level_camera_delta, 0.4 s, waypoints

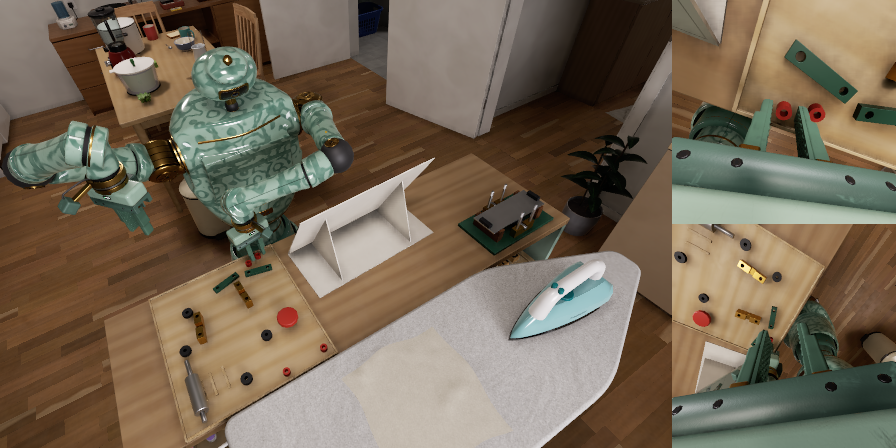R -464 562 561, 0 100 0, -94 0 33, 31. L -296 861 724, 3 100 -2, -76 1 -65, 26. Base. Camera 889, -5 72 69, 100 6 0

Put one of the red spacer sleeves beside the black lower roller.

R500500500 L500508501500500500500 B500500500
